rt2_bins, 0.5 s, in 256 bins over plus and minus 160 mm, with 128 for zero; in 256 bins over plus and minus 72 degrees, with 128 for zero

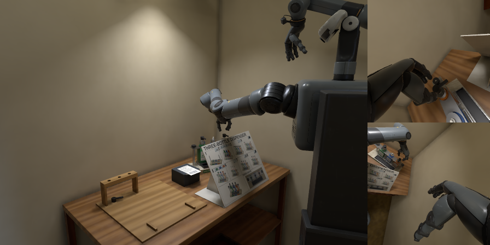R 388 118 690, -7 -39 -92, 89 39 -23, 96, tips 17 -13 122, 29 106 123, 6 107 125, -18 107 121. L 619 487 244, -2 -6 -100, -61 79 -3, 36, tips 17 -21 124, 26 -73 125, 6 -73 125, -13 -40 67. Base. Camera -967 268 653, 93 29 -23, 29 -96 -1

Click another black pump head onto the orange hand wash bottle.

0 128 128 128 128 128 128 0 128 128 128 128 128 128 128 128 128 128 128 128 130 126 136 134 126 151 157 128 128 128 128 128 128 128 128 128 128 128 128 128 128 128
